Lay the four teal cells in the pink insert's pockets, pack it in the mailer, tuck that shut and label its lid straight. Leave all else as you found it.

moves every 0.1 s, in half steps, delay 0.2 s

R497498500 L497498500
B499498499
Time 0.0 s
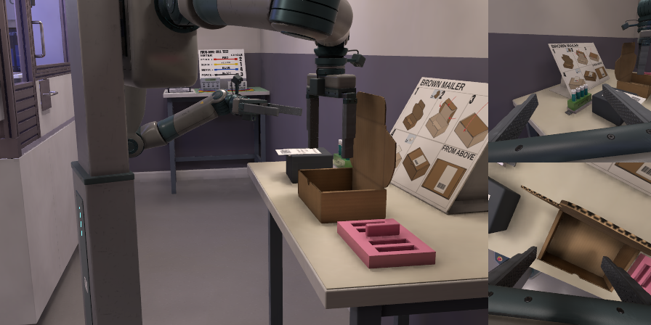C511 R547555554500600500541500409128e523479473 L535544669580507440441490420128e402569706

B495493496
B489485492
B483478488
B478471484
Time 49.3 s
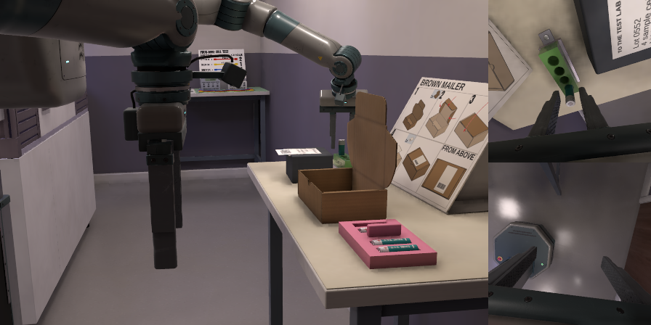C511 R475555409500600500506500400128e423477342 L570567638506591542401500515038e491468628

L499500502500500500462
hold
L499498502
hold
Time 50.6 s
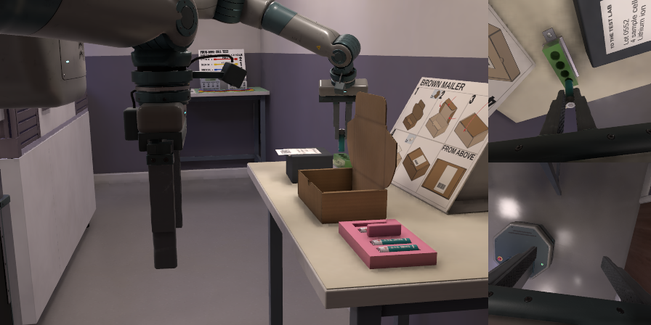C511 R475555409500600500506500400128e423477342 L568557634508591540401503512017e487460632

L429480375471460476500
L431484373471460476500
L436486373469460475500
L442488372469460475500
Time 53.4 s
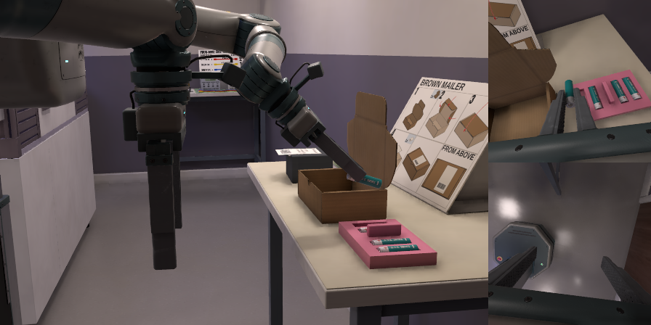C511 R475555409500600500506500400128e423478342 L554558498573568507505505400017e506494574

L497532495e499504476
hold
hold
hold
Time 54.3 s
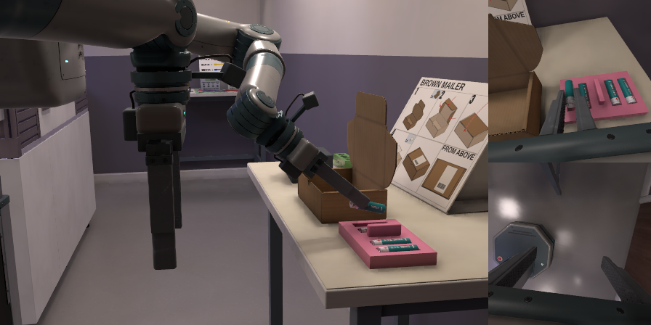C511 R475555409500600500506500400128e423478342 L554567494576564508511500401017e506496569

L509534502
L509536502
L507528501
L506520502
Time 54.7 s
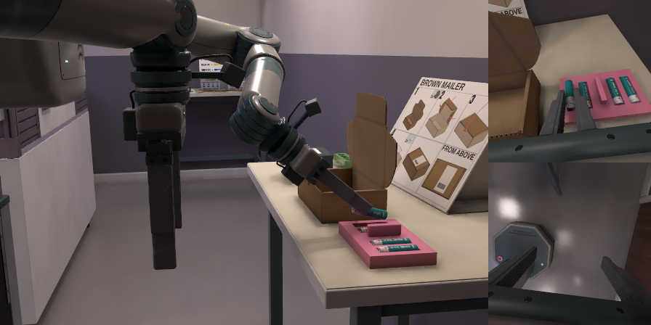C511 R475555409500600500506500400128e423478342 L555573494576564508510500401017e505499569

hold
L500506503
hold
hold
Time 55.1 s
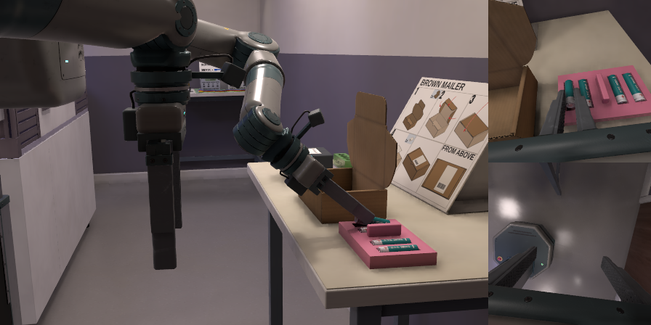C511 R475555409500600500506500400128e423478342 L556575494576564508510500401017e504501569

hold
hold
L499498502500500500510
L499498502500500500507
hold
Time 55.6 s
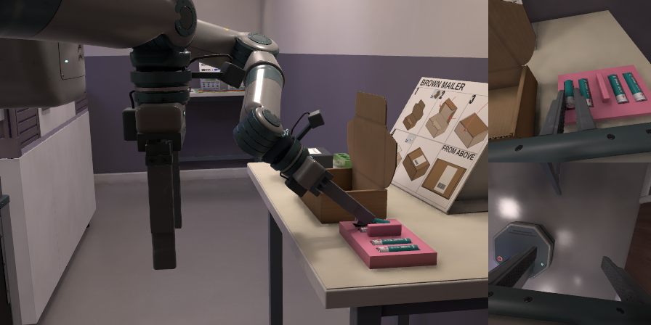C511 R475555409500600500506500400128e423478342 L556576494576564508510500401018e504501569

hold
hold
L496488502499500504500
L496478502498500509500
L497462497499500517500
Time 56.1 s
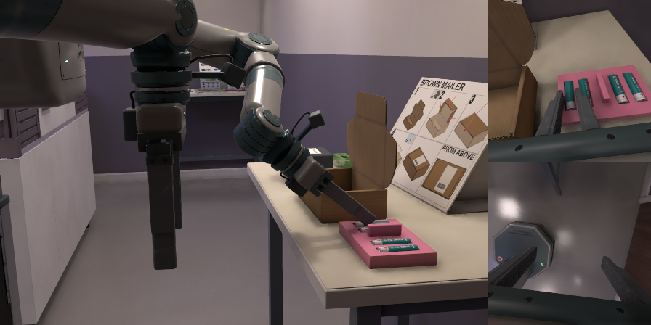C511 R475555409500600500506500400128e423478342 L556576494576564508510500401024e504501569

L498452490497500526500
L503458474496500536500
L509470458496500543503
L512486445496500549500e507468451
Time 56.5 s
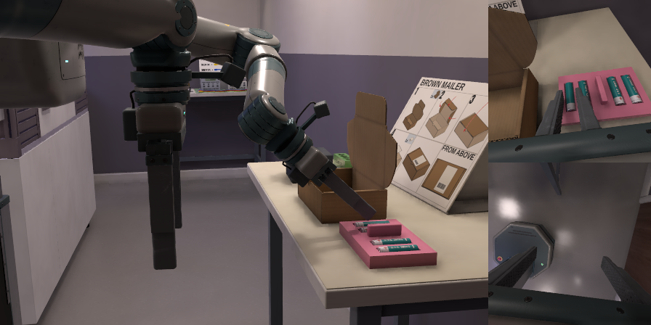C511 R475555409500600500506500400128e423478342 L556571494570571507510500401024e506495570

L514494436495500550500e504474436
L512498438495500547500
L509498445494500539500
L506498458494502529500
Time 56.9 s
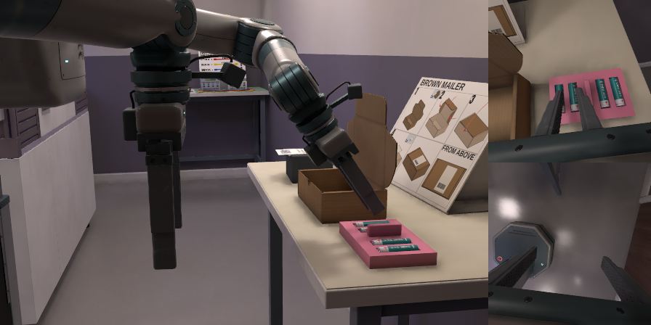C511 R475555408500600500506500400128e423478342 L559569484548588506510501401027e507491562

L503498471496502520500
L500498484497500513500
hold
hold
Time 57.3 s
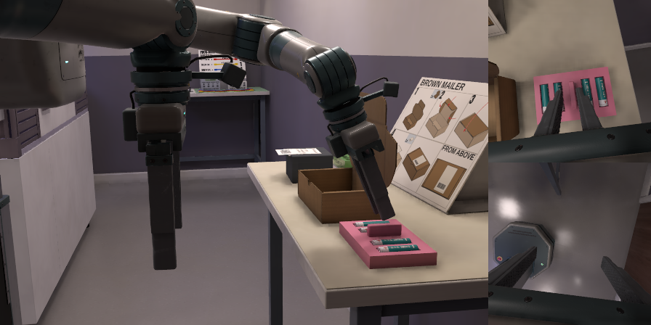C511 R475555409500600500506500400128e423478342 L560569479536593504510500400027e506491555

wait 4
L499498504
hold
hold
hold
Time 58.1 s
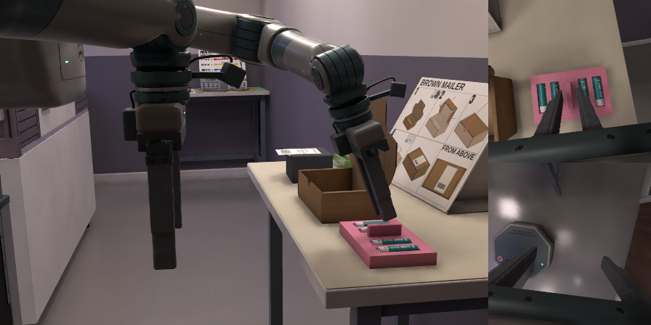C511 R475555409500600500506500400128e423478342 L560569478534594503510500401027e506491555

hold
L499504502
L499512502
L499526502500502500500
L499536502
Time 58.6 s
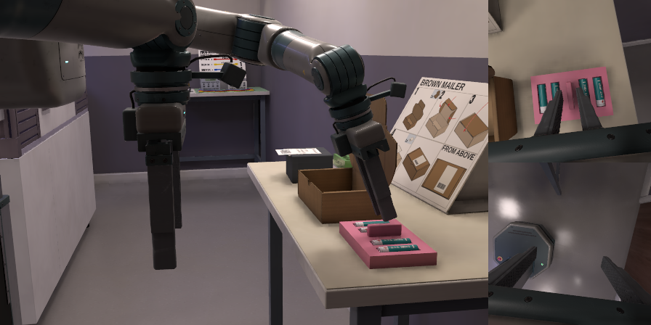C511 R475555409500600500506500400128e423478342 L560570478534594504510500401027e506491554

L497538503
L497532503
hold
hold
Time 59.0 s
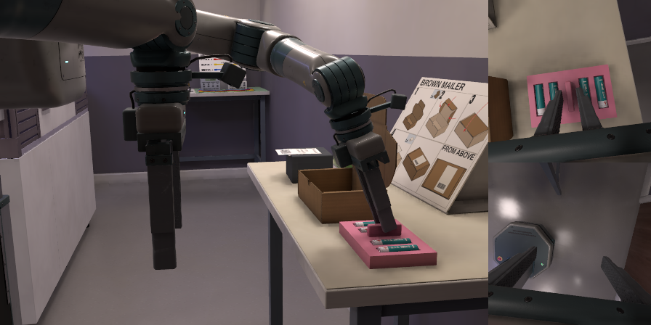C511 R475555409500600500506500400128e423478342 L560576478534594503509500400027e505494554

hold
hold
hold
L499498502500500500473
hold
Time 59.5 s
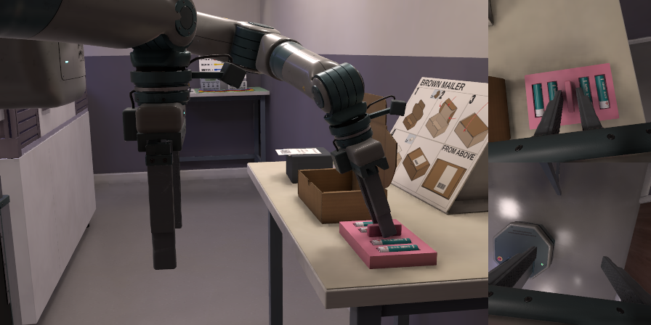C511 R475555409500600500506500400128e423478342 L560576478534594503509500400027e505495554

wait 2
L497494503
L497484503
L496466505
L492440509
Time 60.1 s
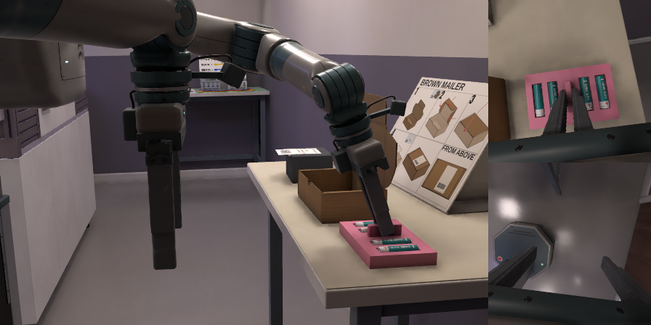C511 R475555409500600500506500400128e423478342 L560576478533594503509500400011e505495554

L484418526
L472400550498498499500
L465400577
L464412607500496500500
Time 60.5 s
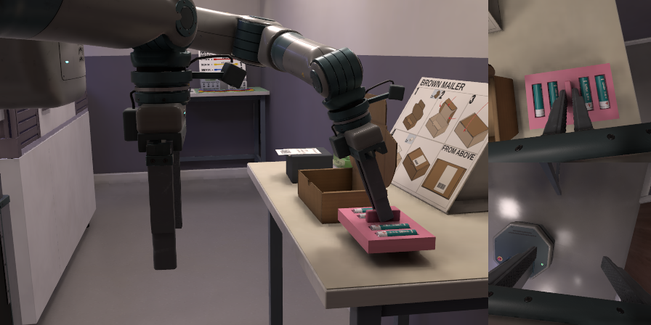C511 R475555408500600500506500400128e423478342 L558564482534594503510500400011e507489559

L467436631
L473462646
L480482654e485482641
L483494657e476490643
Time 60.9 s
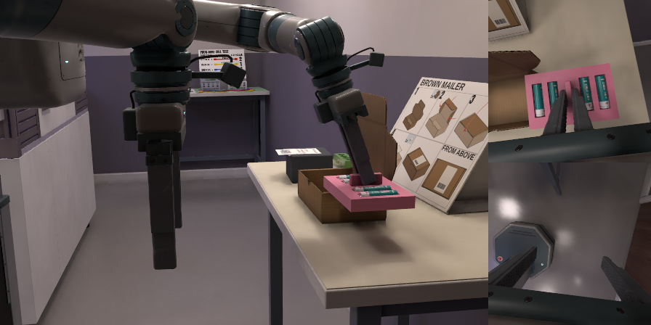C511 R475555409500600500506500400128e423478342 L554555498534594503511499401011e508483578

L484498658e467490644
L485500656e460494640
L484500645e457494628
L487500626e459494606
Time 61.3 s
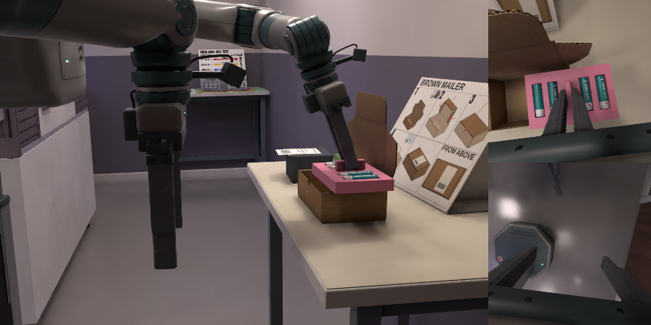C511 R475555409500600500506500400128e423477342 L552555522534594503511500401011e503482600

L488500599e464494585
L493500572
L495498547
hold
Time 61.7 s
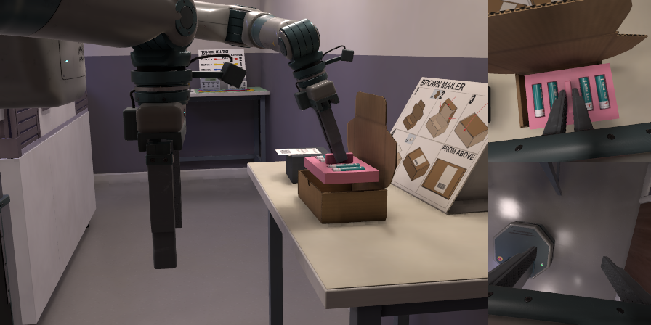C511 R475555409500600500506500400128e423477342 L550556539534594503511500401011e497481615

hold
hold
hold
L497504503
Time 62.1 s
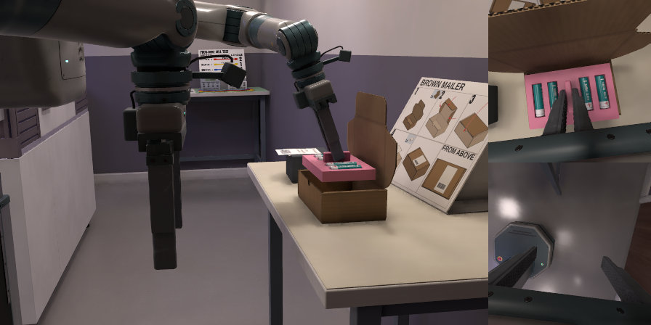C511 R475555409500600500506500400128e423477342 L550556542533594504511500401011e496480618

L500512503
L503528503
L506544502
L507562504
L510574503
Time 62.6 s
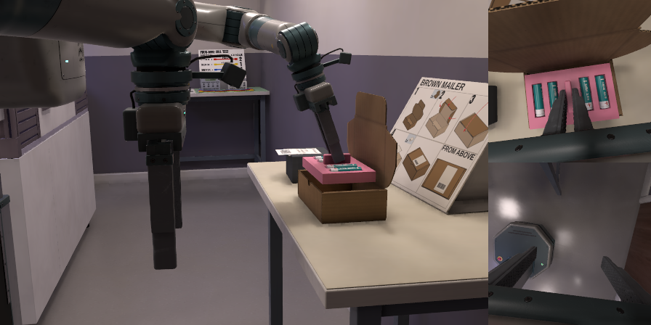C511 R475555409500600500506500400128e423477342 L550558542533594504511500401011e496483617

L509574505
L509566502
L505550504
L503534503e502518488
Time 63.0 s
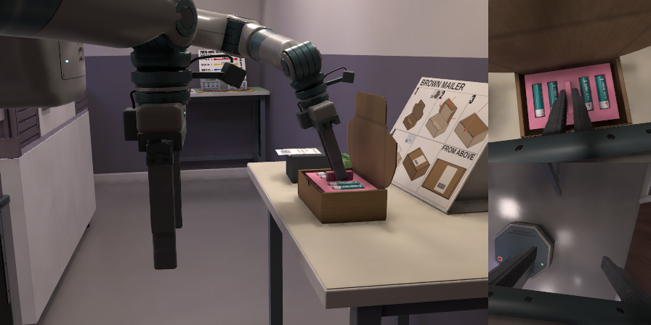C511 R475555409500600500506500400128e423477342 L552571542533594504511500401011e495490616

Le501510493
hold
hold
hold
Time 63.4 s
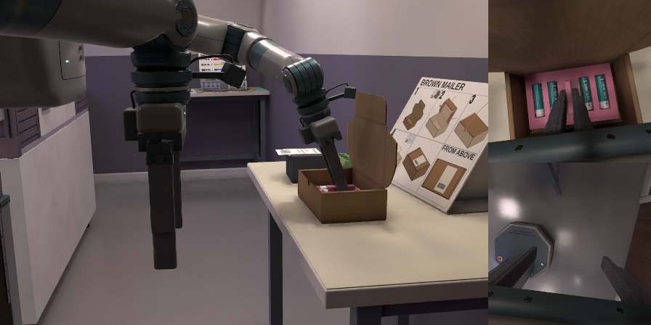C511 R475555409500600500506500400128e423477342 L553575542533594504511500401011e495492615

hold
L499498502500500500513
hold
hold
hold
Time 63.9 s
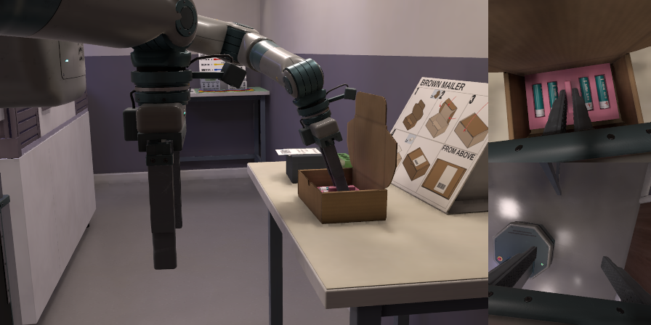C511 R475555409500600500506500400128e423477342 L553575542534594504511500401024e495492615

R502496504500502500460 L497494500
R510496510500504500460 L496484502
R522492523500510500460 L496466502500502500500
R538490536498516499460 L493448505502508501500
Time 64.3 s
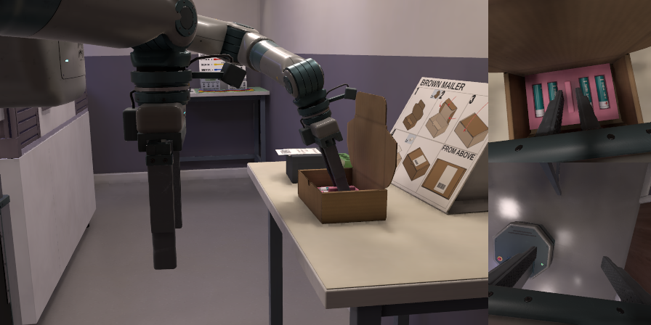C511 R475555409500600500505500400092e423480342 L553575542533594504511500401024e495492615

R553486552498522499460 L491436508503516503500e503452515
R571480568498530499470 L489430514506526505500
R582476583498534499500 L486426520506536508500
R589470596498538499500e661602601 L488428527507542511500
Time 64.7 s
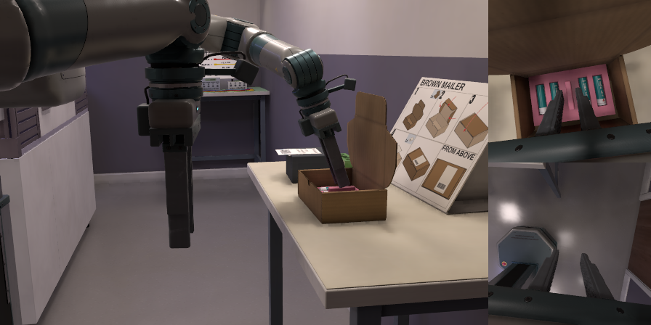C511 R481553414500600500497500400029e432503349 L552568542533594503506501400024e496486617

R593468605497540497500e668548594 L490432531507546511500
R593466610497544497500e666504587 L495440537508548512500
R593464613497546497500e660478582 L499446543508550512500
R595464611498546499500e651466588 L502450548508550512500
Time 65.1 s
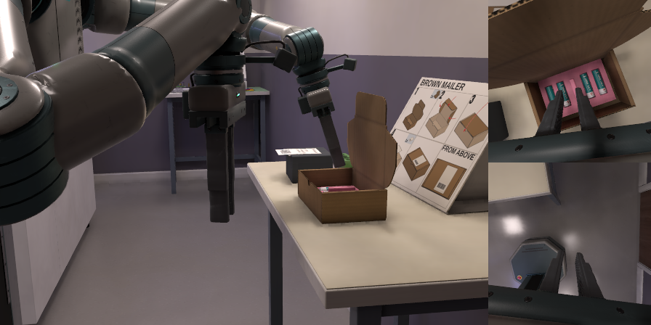C511 R494550428500600500477500403024e457515363 L551558546529596500485505401024e494477622

R596464613500546497500e641454587 L505452551508550512500
R598466611500546497500e630436584 L507456552508552512500
R598466611500546497500e622422582 L508456553510552510500
R599466610500546497500e613408583 L507456552510552510500
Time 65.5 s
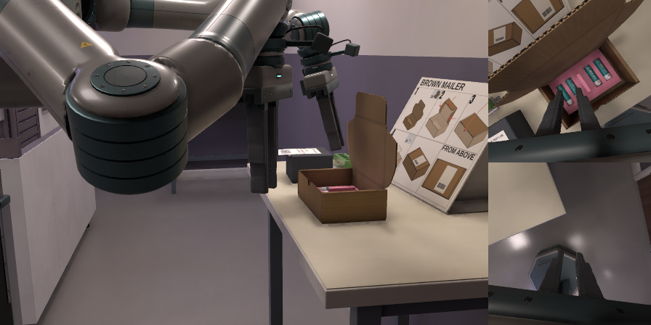C511 R509545445500600498454498411024e479509377 L552550553522597498459507409024e491471627

R602466609500546497500e607400588 L508454553510550510500
R602466609500546497500e597394587 L507454552508550512500
R600468608501546496500e589388594 L508456553508550512500
R601468607501546496500e581384600 L508456553508552512500
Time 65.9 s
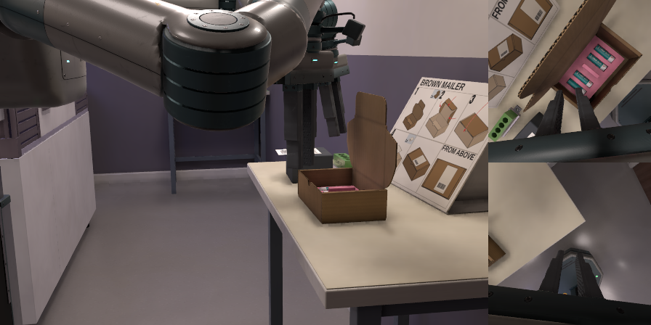C511 R524540462500600497434498425024e496494390 L553544561516599497436508424024e489467630

R601468607501546496500e570408607 L508458550510552510500
R603466608501546496500e565432623 L510462547511552512500
R602468609501546496500 L515468541511550512500
R602468609501546496500 L523476535511550512500
